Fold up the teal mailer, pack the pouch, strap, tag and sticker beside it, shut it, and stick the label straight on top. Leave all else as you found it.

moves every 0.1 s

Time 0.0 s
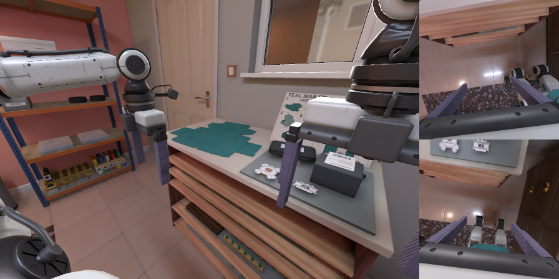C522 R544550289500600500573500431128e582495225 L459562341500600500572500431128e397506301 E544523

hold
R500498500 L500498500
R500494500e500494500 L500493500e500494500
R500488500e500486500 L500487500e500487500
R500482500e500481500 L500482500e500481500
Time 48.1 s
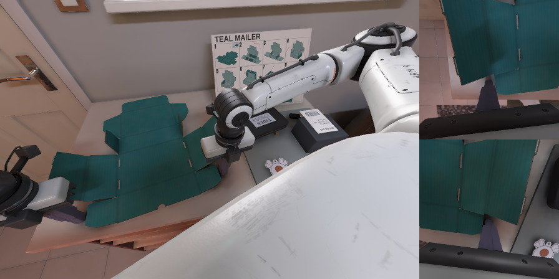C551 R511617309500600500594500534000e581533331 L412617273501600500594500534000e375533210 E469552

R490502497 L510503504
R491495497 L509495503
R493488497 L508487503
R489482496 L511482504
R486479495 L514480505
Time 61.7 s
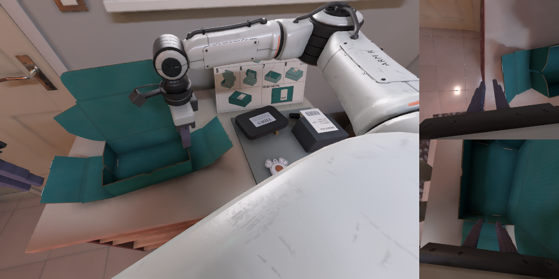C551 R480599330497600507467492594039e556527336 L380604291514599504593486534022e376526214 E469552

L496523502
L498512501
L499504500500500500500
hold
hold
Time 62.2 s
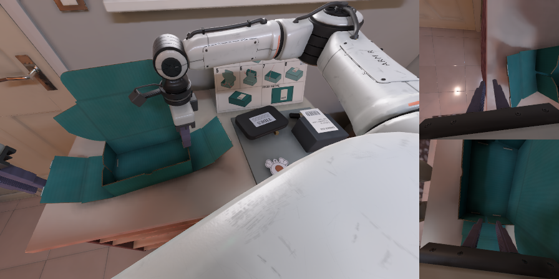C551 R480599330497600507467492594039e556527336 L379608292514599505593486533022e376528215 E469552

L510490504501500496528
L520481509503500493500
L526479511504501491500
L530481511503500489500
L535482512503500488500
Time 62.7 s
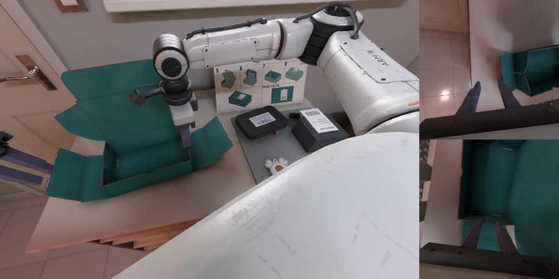C551 R480599330497600507467492594040e556527336 L392598297529595510590470532050e376527215 E469552

L538482513504500487500e501499503
L541486514505500487500
L543491515505500487500
L541497515504500488500
L537502514503500489500
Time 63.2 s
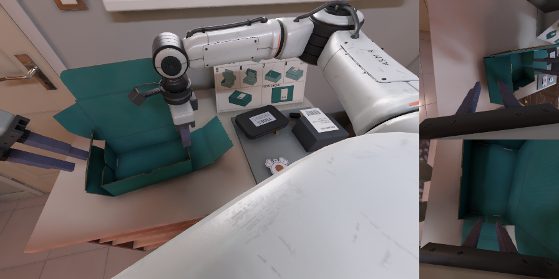C551 R480598330497600507467492594039e556526336 L414592304550585518580447529050e377529217 E469552

L531507511502500493500
L525510509501500497500e503502510
Re499499500 L520511507499500502500e503498510
L515512506498501506500e505497514
L509515504496501511500
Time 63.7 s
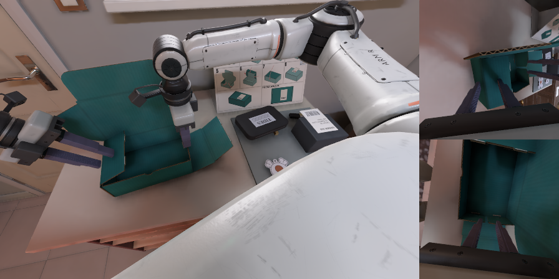C551 R480599330497600507467492594038e556526336 L426597309550585517580447528050e378531223 E469552

L504517501494500516500
L502516501493500518500
L501516501493500518500
L500516500494500518500
L500517500494500517497
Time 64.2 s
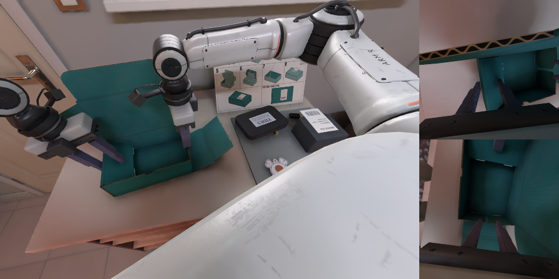C551 R480599330497600507467492594038e556526336 L427604309519598507592479533050e385524235 E469552

L499517500494500516500e519489526
L497516501495500514500
L496514500497500510500
L497513499498500506500
L497508499499500502484
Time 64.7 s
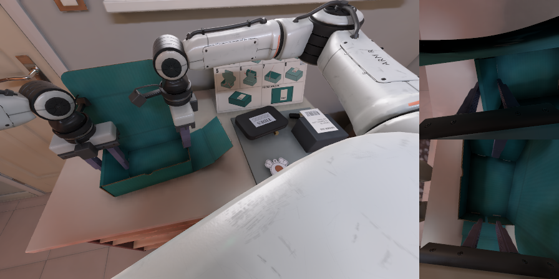C551 R480599330497600507467492594038e556526336 L426612309501600500594500533037e392521245 E469552

L495503498500500501460
L495501499500500500490
L494501498500500500490
R501507499 L494502498499500501490
L495502499499500501478
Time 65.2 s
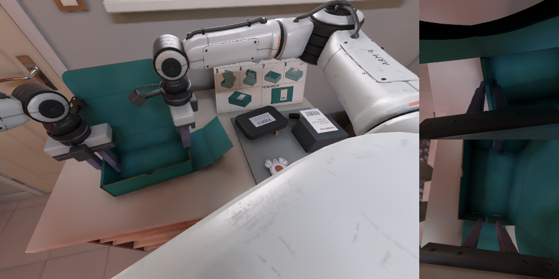C551 R480599329497600507467492594038e556526336 L423612308501600500594499533015e391522243 E469552

L495501499
hold
hold
L498505500
L498510500
L497514500
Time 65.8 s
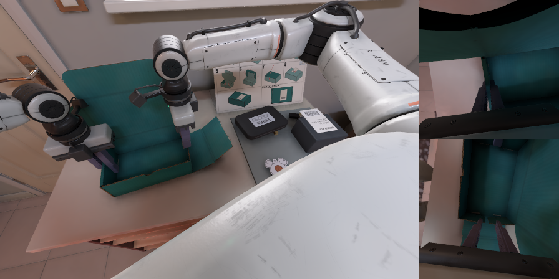C551 R480599330497600507467492594039e555526336 L423612308500600500594500533009e391522244 E469552

L496519499
L495522499
L495526499
L495528499
L495529499
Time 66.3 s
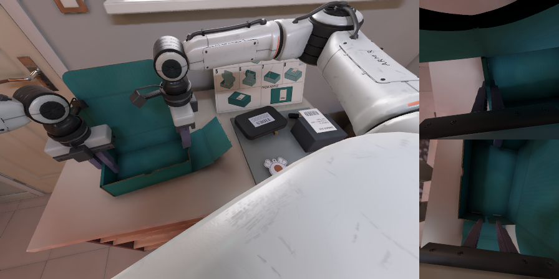C551 R479599330497600508467492594038e555527337 L422613309500600501594500533009e390523244 E469552

hold
L495526498
L497519499
R499506500 L498513499e501501501
R499500501 L498511499
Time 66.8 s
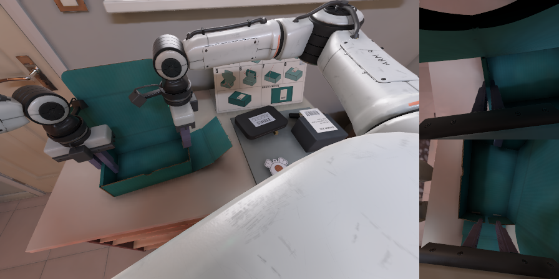C551 R480599329498600507467493594038e555526336 L422613308500600501594500533009e390522244 E469552

R500492501499500500484
R505483502499504500500
R511478504499509500500
R517483505498518501500
R521490505497526501500
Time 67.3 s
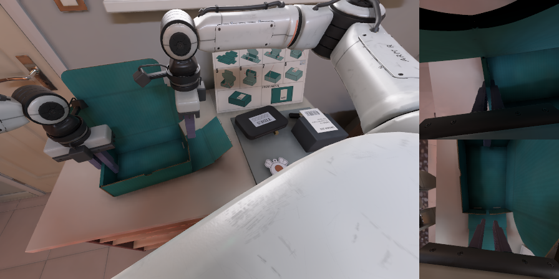C551 R486590330498600505487495599022e561523335 L422613308500600501594500533009e390522243 E469552

R523494506497530501500e525496496
R523495506496531501500e526496495
R523495506496530501500
R523495507496530501500
R523497508496530501500
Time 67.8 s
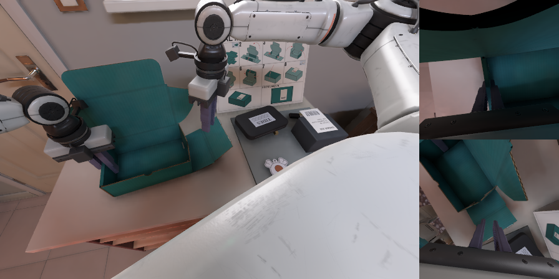C551 R500587333496600500545502589022e576523333 L422613308500600501594500533009e390522243 E469552

R524498509496530501500
R526500511496530502500
R527502513496530503500
R527504514496530503500
R526507514496528502500
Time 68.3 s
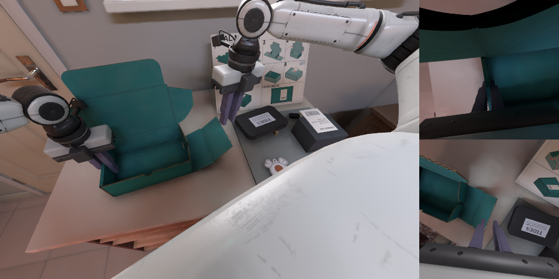C551 R515587340489599496586511550022e593526325 L422613308500600501594500533009e390522243 E469552

R523517513496521501500
R518527511498514501500e516507489
R510535507499507500500e511506493
R504538503
R501533502
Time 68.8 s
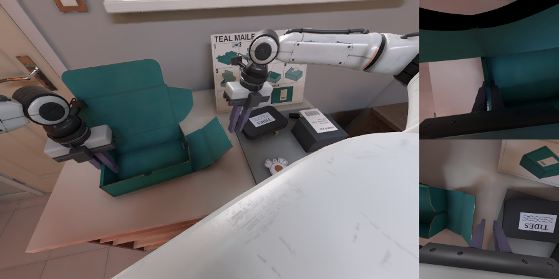C551 R522604343487599495594514533022e601531321 L422613308500600501594500533009e390522243 E469552

R500523501
R499512501
R499504501
hold
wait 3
R498501502
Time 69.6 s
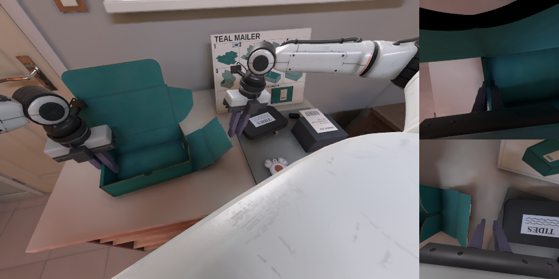C551 R522608343487599495593514533022e601533321 L422613308500600501594500533009e390522243 E469552

R498501502500500500500
hold
hold
R489491497499500504528
R479482493497500507500
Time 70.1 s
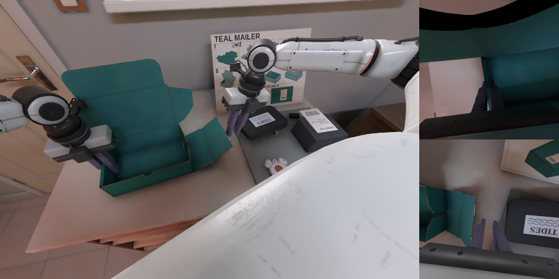C551 R519605342483598495593518533022e601532321 L422613308500600501594500533009e390522243 E469552

R473480491496500509500
R469482491496500510500
R465483490496500512500
R462483488496500513500
R459487487495500513500e490498506
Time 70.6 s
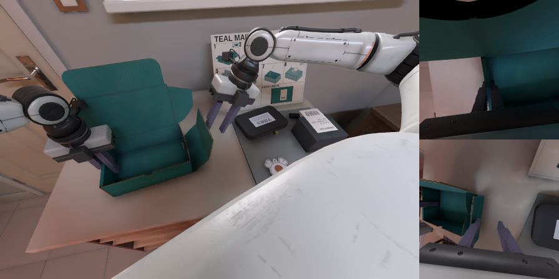C551 R501594336462592487586540531050e598532323 L422613308500600501594500533009e390522243 E469552

R456492486495500512500
R458497487496500512500
R462502489496500511500
R469507491497500507500
R475510493
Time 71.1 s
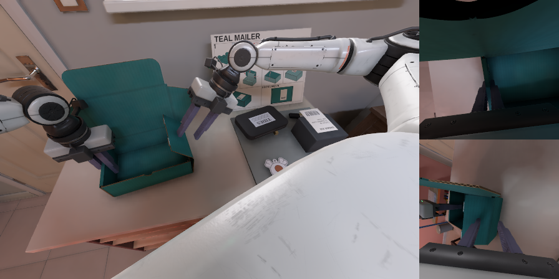C551 R481594329446582481578557527050e591534327 L422613308500600501594500533009e390522243 E469552

R480511495501500498500
R484512496502500494500
R488513497503500489500e470490512
R493515498505500484500
R497516500506500482500
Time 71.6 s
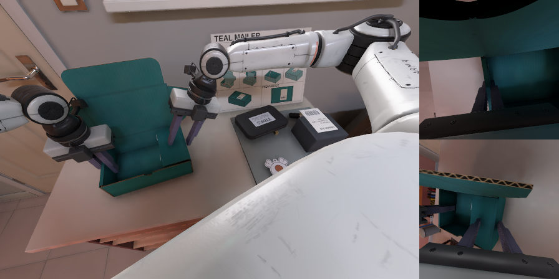C551 R475600326462592487587540530050e577530333 L422612308500600501594500533009e390522243 E469552

R498516501506500482500
R499516502506500482500
R499516502506500483497
R500517502506500484500
R501517501505500486500
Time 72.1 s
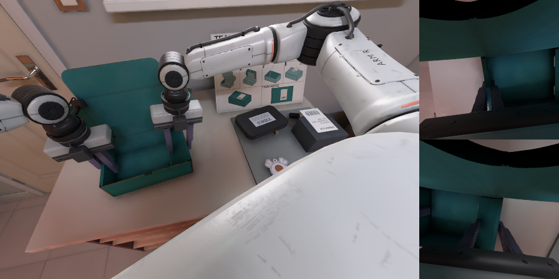C551 R475608327493600498594507533050e554526336 L423612308500600501594500533009e391522243 E469552

R501515502503500491500
R502513502501500495500
R504508502501500497500
R504504502
R505502503500500499460
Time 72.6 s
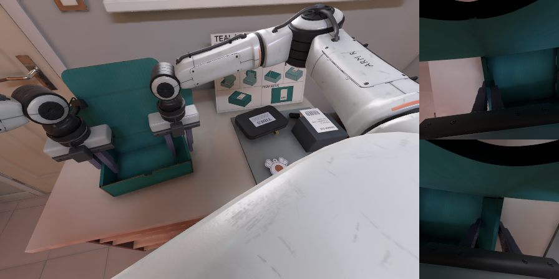C551 R476612327500600501594500533037e548527336 L423612308500600501594500533009e391522243 E469552

R506501503499500500460
R506500504499500500471
R505502503
R500502502
L499511499
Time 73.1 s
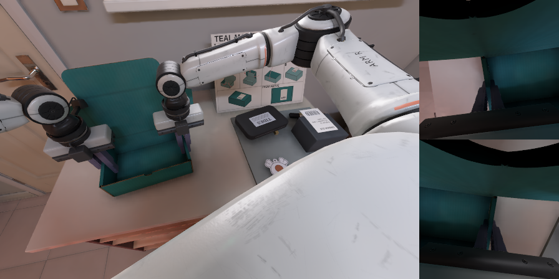C551 R479612328500600500594500533009e551527336 L422613308500600501594500533009e391522244 E469552

R500502502
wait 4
R500506502
R501511502e499500500
R502515502e498502500
R503519502e501508501
R503523503
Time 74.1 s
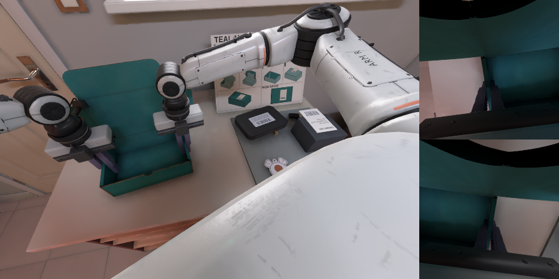C551 R479613329500600500594500533009e551528337 L422614309500600501594500533009e391523245 E469552

R504526503
R504528503
R504529503
hold
R504527502
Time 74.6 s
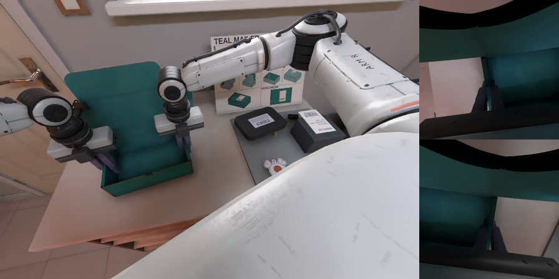C550 R478615329499600501594500533009e551529337 L422614309500600501594500533009e391523245 E469552

R502520502
R501513501499500499513 L499511499499500500513
R500512501
R500511501
R500509501 L499508500
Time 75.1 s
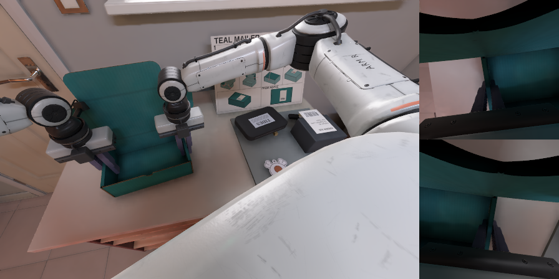C551 R479616328500600500594500533022e551530336 L422615307500600500594500533021e391523244 E469551

R498495501 L500496502
R499475499 L501476500
R500463499 L501463500
R500460500e503479497 L500459500
R500463500500500500478e502478496 L499462500499500499478
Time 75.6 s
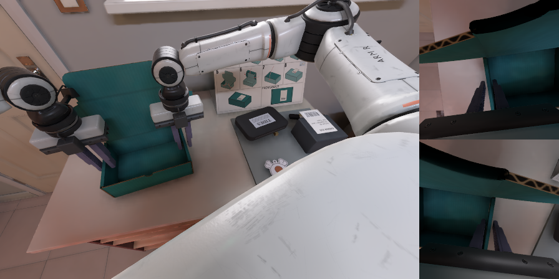C551 R479602328500600500594500533022e553522335 L423602307500600501594500533022e391517241 E469552

R499472500e501485497 L500473500
R499485500e499494499 L500485501500500500500
L501497500
R499504500 L501503500
R499509500 L500509500
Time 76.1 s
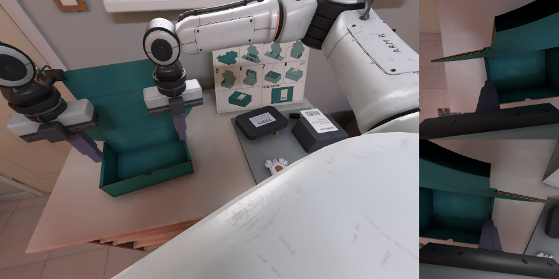C551 R479594328500600500594500533000e553518334 L423594307500600500594500533000e391513240 E469552

R500513500 L500513501
R501514500 L500514500
R501513500 L500514500
R500516500 L500514500
R501520500 L499518500e501504502
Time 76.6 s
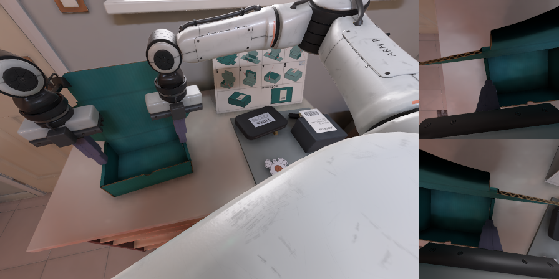C551 R478598329499600501594501533000e552521336 L422598309500600501594500533000e390516242 E469552

R501520500
L499519499
hold
hold
R501508500 L499509499
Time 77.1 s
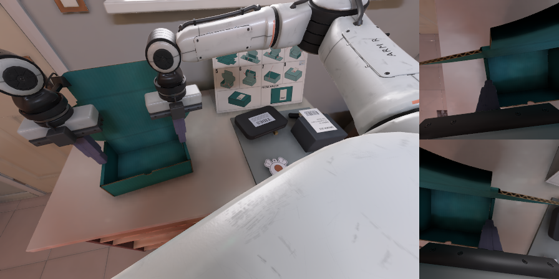C551 R478597329499600501594501533000e552520336 L422597309500600501594500533000e391515242 E469551

R504496501499500498540 L498499499
R519485504499496499540 L491484497500500498500
R537477507500492501540e540489496 L483471495501499497500
R548482510500489501540e550492493 L474471493502500495500
R552492512500487500540 L467480492503500492500
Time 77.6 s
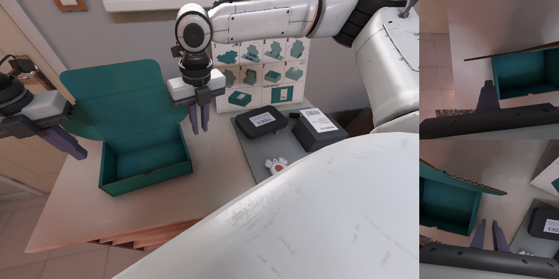C551 R495589332499600500589501546030e567517333 L413586305507600502594493533000e387512234 E469552

R548497513500485499540 L463485492503500491500
R543497514500483499540 L465486492503500491500e487504476
R535498513500480499540 L471488493502500493500
R527500512500478499540 L479492495501500496500
R523501513500477499529 L489497497501500498500
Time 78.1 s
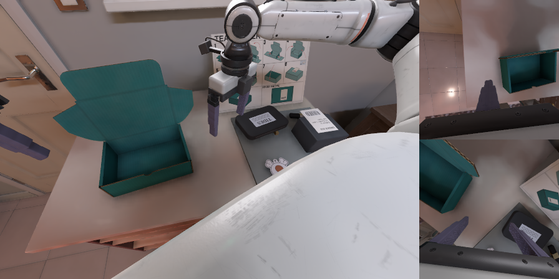C551 R515588339500600500566500575128e589521327 L398580301520598507592479532000e381515222 E469552

R522501514500476499500
R522501514500476499500
R522501514500476499500
R521500514500476500500
R521500514500477500500
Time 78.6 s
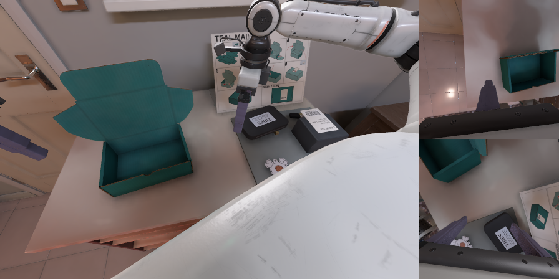C551 R528588347500600500526500597128e598525322 L398580301520598507592479532000e380515221 E469552

R522500514501477500500
R522501513501476500500e512502491
R522501513500476499500e510500492
R522500514500477499500
R522501514500477500500
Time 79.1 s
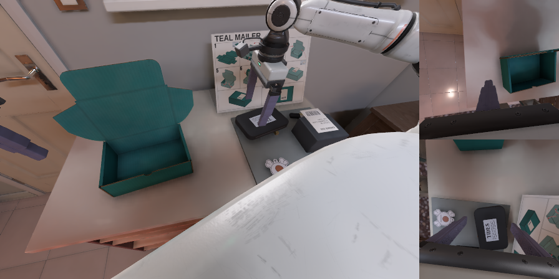C551 R540588354500600500481500598128e604526318 L398580301520598507592479532000e380515221 E469552

R521503514500477500500
R522508514500482500500
R522514513501489500500
R517517509501495500500
R510516505
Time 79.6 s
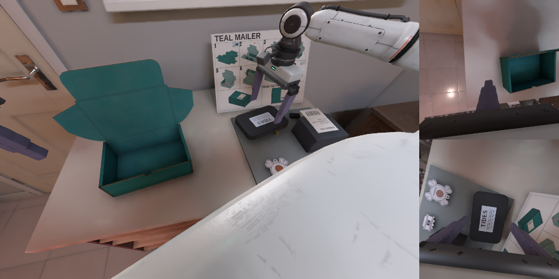C551 R551595361500600500458500591128e609530314 L398580301520598507592479532000e380515221 E469552

R504509502
hold
hold
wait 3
R500499499
hold
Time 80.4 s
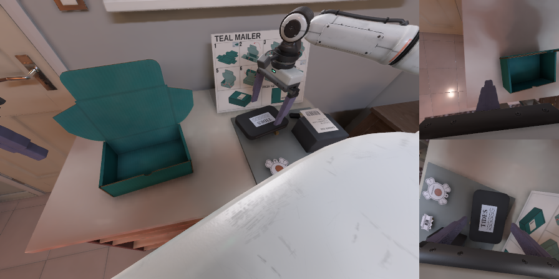C551 R551596361500600500458500591128e610530313 L398580301520598507592479532000e380515221 E469552

hold
hold
R500507499
R500514498
R500519499
R500521499
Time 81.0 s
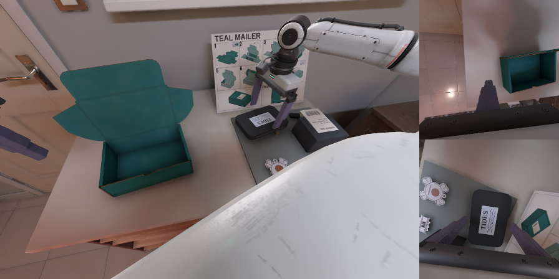C551 R551601360500600500458500591128e610531313 L398580301520598507592479532000e380515221 E469552

R500518499
R500512500
R500506500
hold
hold
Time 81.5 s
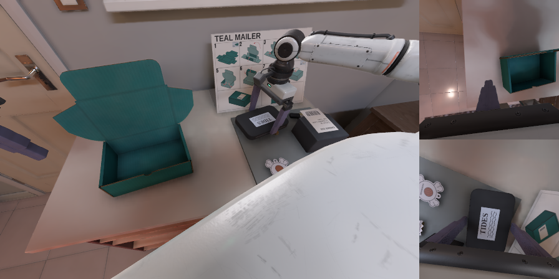C551 R551607360500600500458500591128e610532313 L398580301520598507592479532000e380515221 E469552

R500500500500500500497
hold
hold
hold
R500500500500500500497
hold
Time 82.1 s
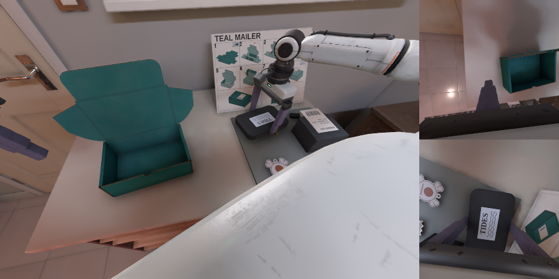C551 R551607360500600500458500591122e610532313 L398580301520598507592479532000e380515221 E469552

R500500500500500500497
hold
R500500500500500500497
hold
R500500500500500500497
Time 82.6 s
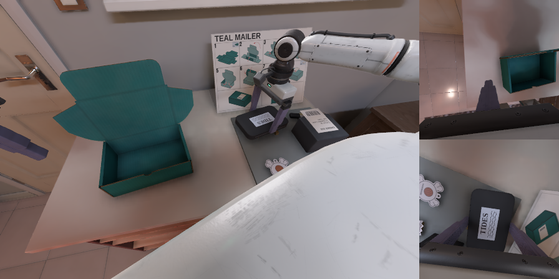C551 R551607360500600500458500591117e610532313 L398580301520598507592479532000e380515221 E469552

hold
R500500500500500500497
hold
R500500500500500500497
R500499500
